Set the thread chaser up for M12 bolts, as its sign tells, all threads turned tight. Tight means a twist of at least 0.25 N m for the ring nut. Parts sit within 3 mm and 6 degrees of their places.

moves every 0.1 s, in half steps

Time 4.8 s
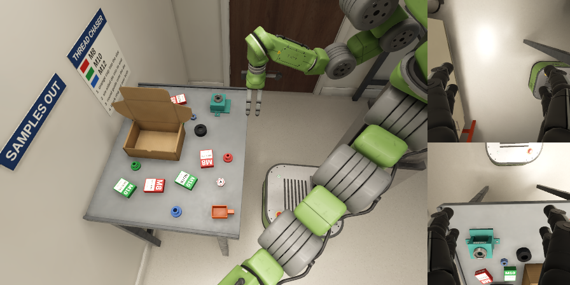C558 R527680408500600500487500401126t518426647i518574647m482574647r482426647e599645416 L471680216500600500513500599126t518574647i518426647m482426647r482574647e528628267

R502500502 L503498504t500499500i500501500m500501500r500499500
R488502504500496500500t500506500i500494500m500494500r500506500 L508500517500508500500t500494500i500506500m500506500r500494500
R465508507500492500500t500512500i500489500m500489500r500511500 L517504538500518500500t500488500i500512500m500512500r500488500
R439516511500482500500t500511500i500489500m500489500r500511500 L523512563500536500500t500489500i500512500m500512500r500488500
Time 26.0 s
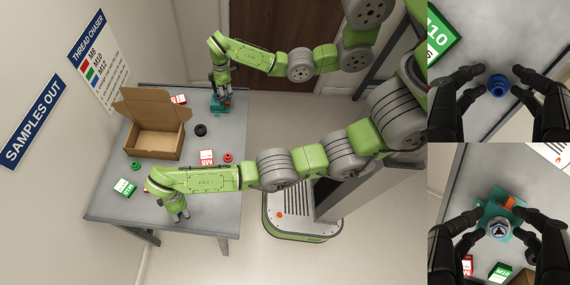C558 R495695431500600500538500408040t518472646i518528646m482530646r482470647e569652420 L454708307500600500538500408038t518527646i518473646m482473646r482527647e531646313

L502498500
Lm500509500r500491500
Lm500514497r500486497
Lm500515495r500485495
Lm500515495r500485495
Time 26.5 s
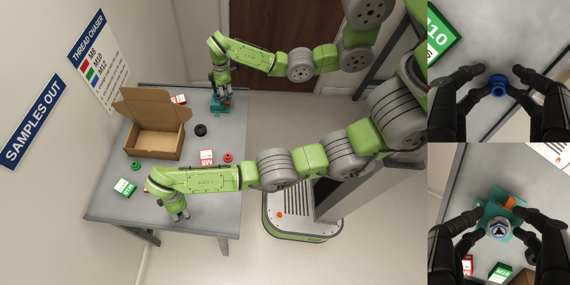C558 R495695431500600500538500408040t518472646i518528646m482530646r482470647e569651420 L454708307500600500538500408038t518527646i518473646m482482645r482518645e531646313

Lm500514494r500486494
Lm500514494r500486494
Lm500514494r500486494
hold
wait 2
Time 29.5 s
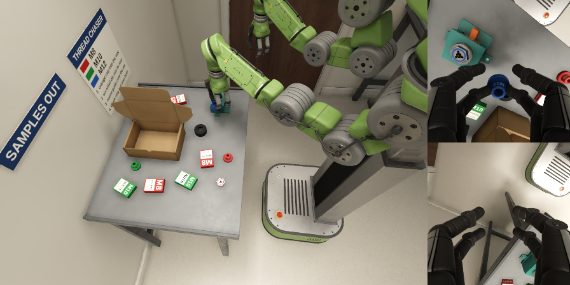C558 R539681484500600500536500407040t518472646i518528646m482530646r482470647e588643430 L492684409500600499538499408038t518527646i518473646m482483644r482517644e547632357

L517502593
R502498498 L514502583
L509506565
L506506546
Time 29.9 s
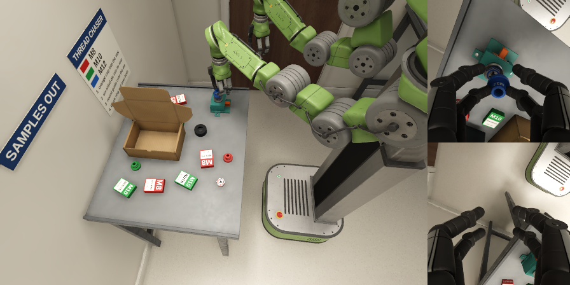C558 R539681484500600500536500407040t518472646i518528646m482530646r482470647e588643430 L495686429500600499538499408038t518527646i518473646m482483644r482517644e544626369

L503504522
hold
hold
hold
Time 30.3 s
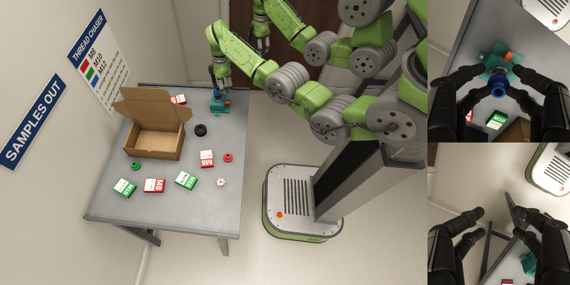C558 R539681484500600500536500407040t518472646i518528646m482530646r482470647e588643430 L495686431500600500538500408038t518527646i518473646m482483644r482517644e544625371

hold
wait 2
R501498496
L501498496
hold
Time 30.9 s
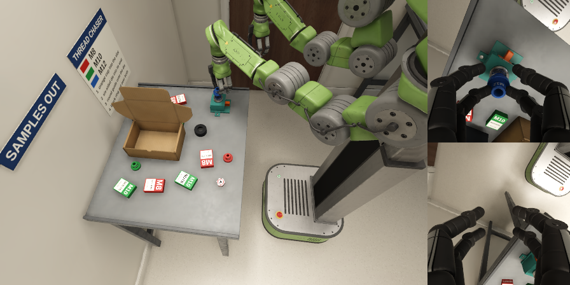C558 R539681484500600500536500407040t518472646i518528646m482530646r482470647e588643429 L495686431500600500538500408038t518527646i518473646m482483644r482517644e544625371

hold
hold
L502512498
L502524498
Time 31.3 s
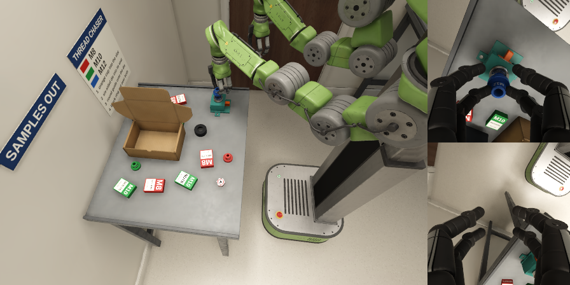C558 R539681484500600500536500407040t518472646i518528646m482530646r482470647e588643429 L495686431500600500538500408038t518527646i518473646m482483644r482517644e544626371

L501522496
L501514496
R502498498 L503512495
L504508497
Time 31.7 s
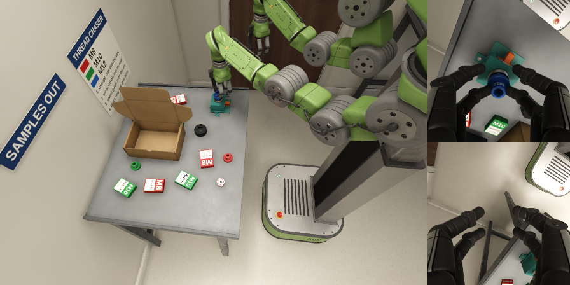C558 R539681484500600500536500407040t518472646i518528646m482530646r482470647e588643429 L495691431500600500538500408038t518527646i518473646m482483644r482517644e544628371

hold
hold
hold
L502500498m500492499r500508499
Lm500493498r500507498
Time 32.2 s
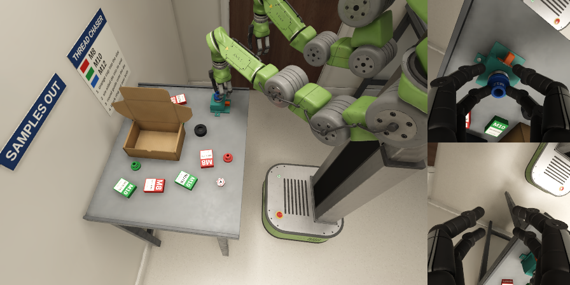C558 R539681484500600500536500407040t518472646i518528646m482530646r482470647e588643430 L495692431500600500538500408038t518527646i518473646m482482644r482518644e544628371

hold
Lm500490500r500510500
Lm500494503r500506503
Lm500497503r500502503
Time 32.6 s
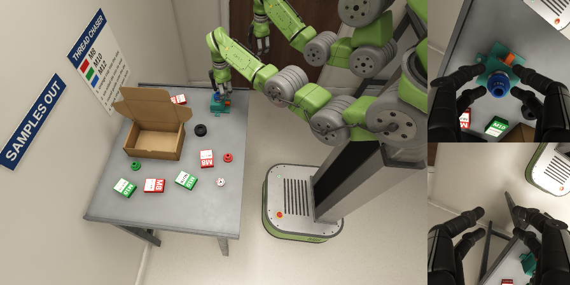C558 R539681484500600500536500407040t518472646i518528646m482530646r482470647e588643430 L495692431500600500538500408038t518527646i518473646m482472643r482528644e544628371

Lr500499503
Lm500501502r500499502
Lr500500501
hold
hold
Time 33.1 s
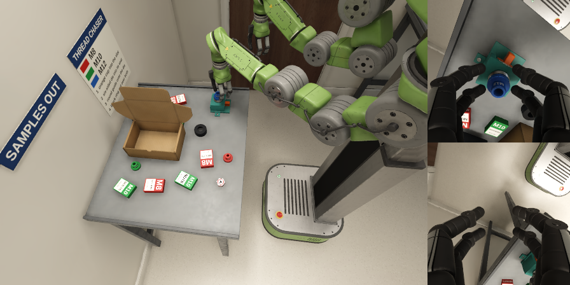C558 R539681484500600500536500407040t518472646i518528646m482530646r482470647e588643430 L495692431500600500538500408038t518527646i518473646m482472647r482528647e544628371

R485496482t500493500i500507500m500505500r500495500 L502486498
R466492462500498502500t500492500i500508500m500506500r500494500 L503472495
R446490445r500494500 L504464485
R434490435499498504500 L508464471e507504481
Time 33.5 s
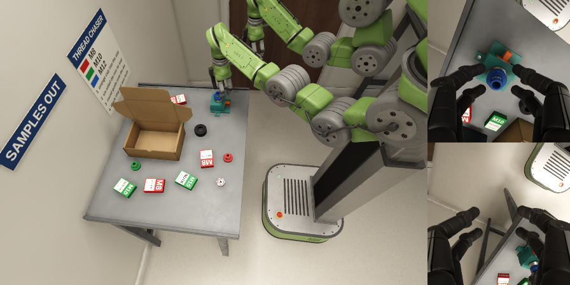C558 R530680475499600500537500407054t518465646i518535646m482535646r482465647e586643428 L495687429500600500538500408038t518527646i518473646m482472647r482528647e544627370

R429490427499496506500 L516466441e520520457
R431490425497494507500 L524472414
R431492425497494507500 L526476399
R433496425497494508500 L528480395
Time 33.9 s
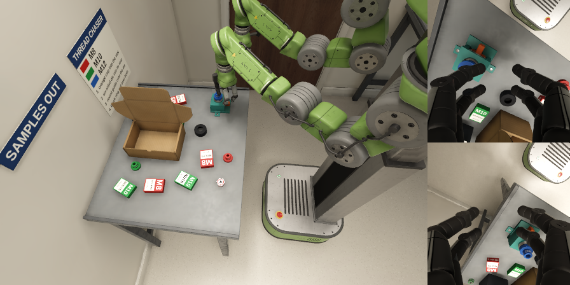C558 R514679460495600498540500409055t518464646i518535646m482535646r482464646e581644427 L500681411499600501538501408038t518527646i518473646m482472647r482528647e551632357

R433498425497494508500e473506492 L528484395e519508461
R435500424495494509500e472500490 L528488397e539514432
R436502422495494509500e470502488 L526492397e543518431
R438504420495494509500e472506486 L528494395e541524436
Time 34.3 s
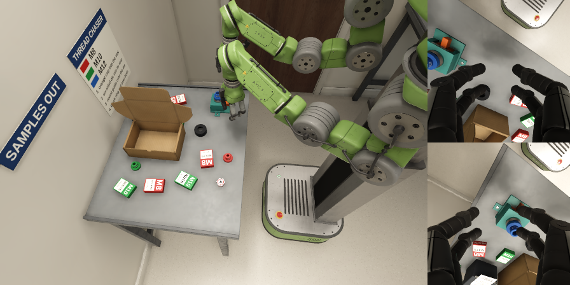C558 R502679445491600495544500410055t518464646i518535646m482535646r482464646e575645424 L505679393499600501538501408038t518527646i518473646m482472647r482528647e561636342

R440504418495494509500e483502492 L528498395e540532442
R444508417497494508500e487496492 L526502395e543528443
R446510415497494508500e490494489 L526508395e545522445
R448512414495494509500 L524514396
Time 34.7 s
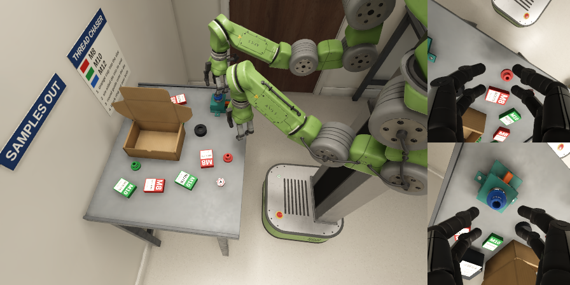C558 R488681425486599492549500413055t518464646i518535646m482535646r482464646e570644420 L511679368499600501538501408038t518527646i518473646m482472647r482528647e571642329

R450518414495494509500 L523512402
R453524414497494508500 L522508412
R458530415497496507500 L518502429
R462536418495496507500e464558475 L515500445e517496490
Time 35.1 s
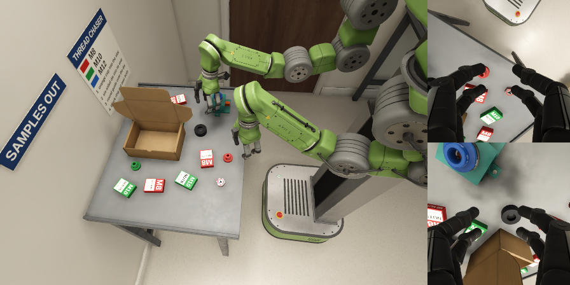C558 R479686408483598490552500414055t518464646i518535646m482535646r482464646e564647415 L514680352499600501538501408038t518527646i518473646m482472647r482528647e580644321

R470542430497496507500e478550487 L508500471e511502492
R478546445 L503500492
R489546465498498502500
R496538484
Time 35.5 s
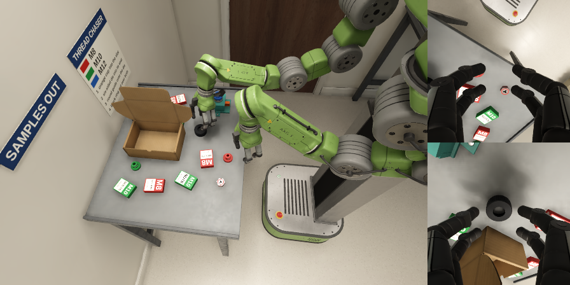C558 R473697395481597488554500416055t518464646i518535646m482535646r482464646e560654411 L515680348500600500538500408038t518527646i518473646m482472647r482528647e582644320

R501522496 L504500499500500500500
R502506500498500502500
R502500502 L502498500
Re500510502 Le498496500
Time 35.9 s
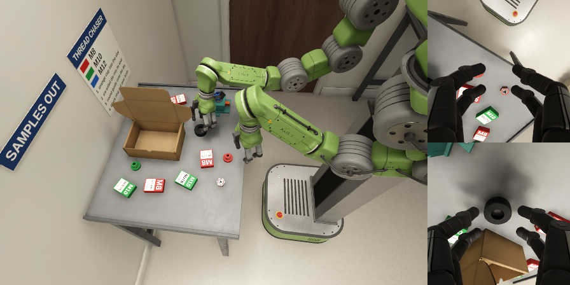C558 R473699395480597487554500416055t518464646i518535646m482535646r482464646e560655411 L515680348500600500538500408038t518527646i518473646m482472647r482528647e582644320

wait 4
L502500502
hold
L502498502
hold
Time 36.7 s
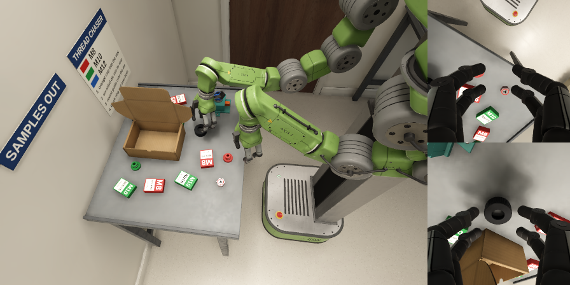C558 R473699395480597487554500416055t518464646i518535646m482535646r482464646e560656411 L515680349500600500538500408038t518527646i518473646m482472647r482528647e582644320

hold
hold
R502510502495500509500
R500524502490500518500
R498534498490500516500
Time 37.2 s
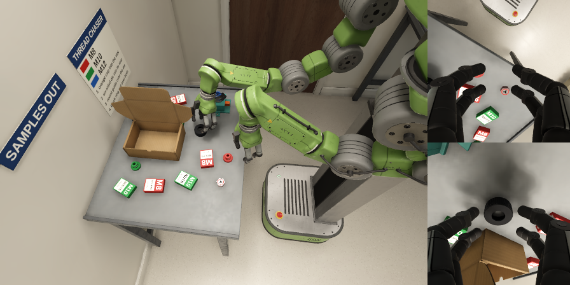C558 R473701395474595484554500416055t518464646i518535646m482535646r482464646e564659412 L515680349500600500538500408038t518527646i518473646m482472647r482528647e582644320

R493536497493500511500
R493532495 L502500500
R495524495
R497512496
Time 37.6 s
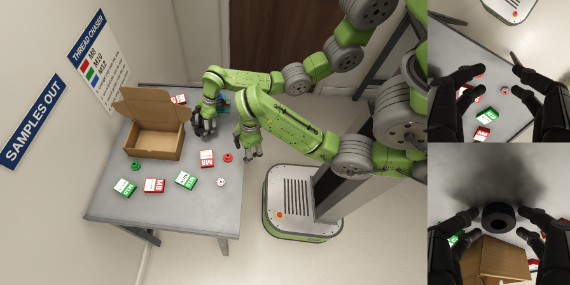C558 R471708394470593481554500416055t518464646i518535646m482535646r482464646e566662413 L515680349500600500538500408038t518527646i518473646m482472647r482528647e582644320

hold
hold
R504498501t500502500i500498500m500497500r500503500
R506496501500498500500i500497500
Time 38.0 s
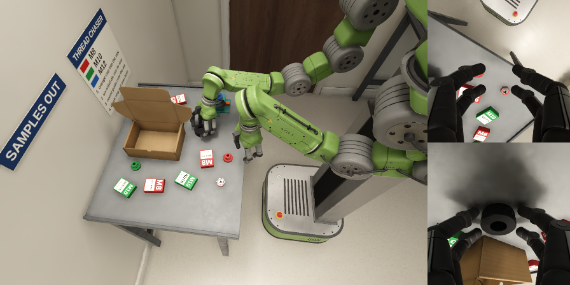C558 R471709394470593481554500416054t518465646i518535646m482534646r482465647e566662413 L515680349500600500538500408038t518527646i518473646m482472647r482528647e582644320

R515496504503490495500t500508499i500489498m500488498r500512498
R525498505507478491500t500514497i500479495m500479495r500521495
R533502505512454486500t500516496i500477494m500477494r500524494
R535502507520430481500t500496501i500506502m500503501r500499501
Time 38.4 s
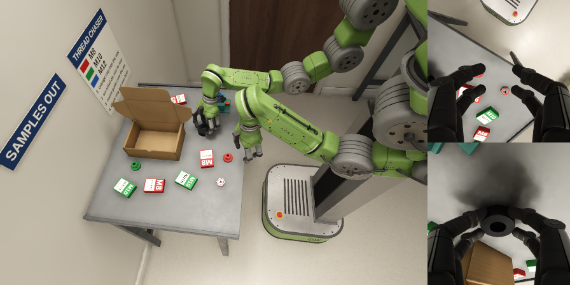C558 R476708395481597482573501432027t519477644i518520643m482528646r482468646e565661413 L515680349500600500538500408038t518527646i518473646m482472647r482528647e582644320

R535504507525414480500t500491503i500513504
R533506505530408484500t500489503i500516504m500505502
R529504504527412490500t500496501i500507501m500503501
R526500500522420495500i500501500m500501500r500502500
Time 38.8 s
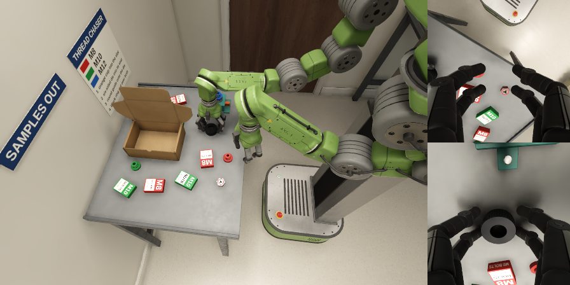C558 R482709396498600494599501483051t519467647i518534647m482533647r482466647e560655410 L515680349500600500538500408038t518527646i518473646m482472647r482528647e582644320

R520500501514440498500t500501499i500498499m500499499
R514500502506462499500
R508498501502482500500t500501500m500499500r500503500
Rm500499500r500503499
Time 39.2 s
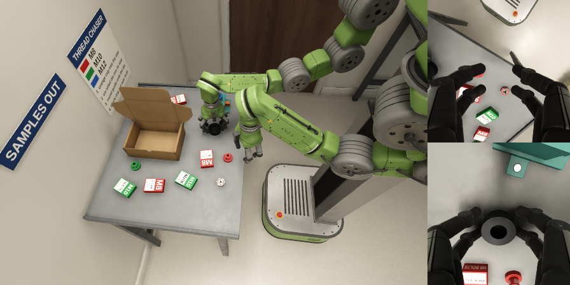C558 R485709397500600500599500515048t519468646i518532647m482533647r482467647e561654409 L515680349500600500538500408038t518527646i518473646m482472647r482528647e582644320

Rr500504499
Rm500498500
Rt500497500i500503500m500501500r500500499
R502500498m500502500r500499500
R503500493t500497500
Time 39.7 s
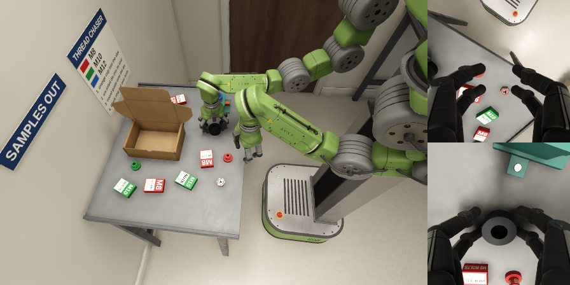C558 R485710397500600500599500515051t519466647i518534646m482534647r482467646e561654409 L515680349500600500538500408038t518527646i518473646m482472647r482528647e582644320

R504498487r500499500
R504498485r500498500
R503498490
hold
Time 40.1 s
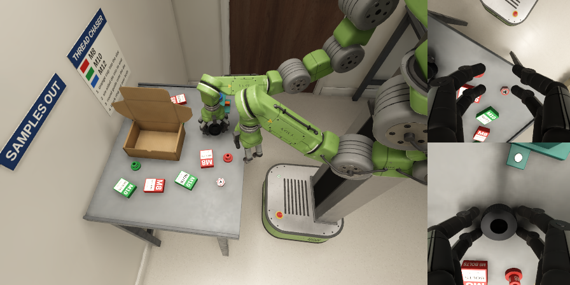C558 R486710394500600500599500515054t519465647i518535646m482535647r482466646e561654408 L515680349500600500538500408038t518527646i518473646m482472647r482528647e582644320

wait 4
R502500502
hold
hold
hold
Rt500506500i500495500m500494500r500505500
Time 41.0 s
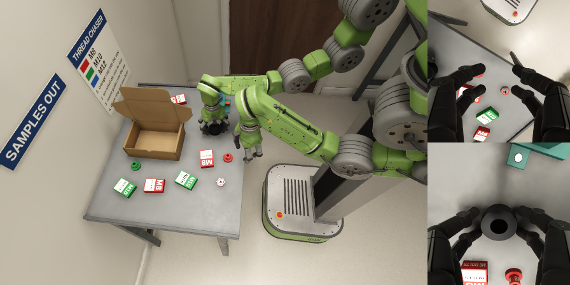C558 R486710394500600500599500515054t519465647i518535646m482535647r482465646e561654408 L515680349500600500538500408038t518527646i518473646m482472647r482528647e582644320

Rt500511500i500489500m500489500r500511500
Rt500502500i500497500m500497500r500503500
Rt500507498i500489498m500489497r500511498
Rt500512496i500482495m500480494r500519495
